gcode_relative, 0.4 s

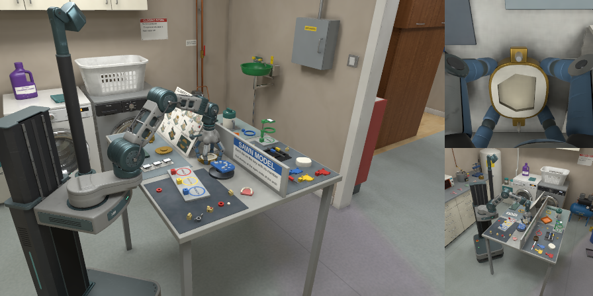R 427 499 904, 0 0 -100, 1 100 0, 85, tips 0 -52 157, 52 0 158, 0 52 157, -52 0 157. Base. Camera 794 -919 1667, -18 88 -44, 98 22 3

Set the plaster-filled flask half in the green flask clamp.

G91 G1 X0.5 Y-0.8 Z18.2 A0.0 B0.0 C0.0 S69.0
M100 (index) -2.4 0.0 -1.0
M100 (middle) 0.0 -1.5 -1.2
M100 (ring) 2.5 0.0 -1.2
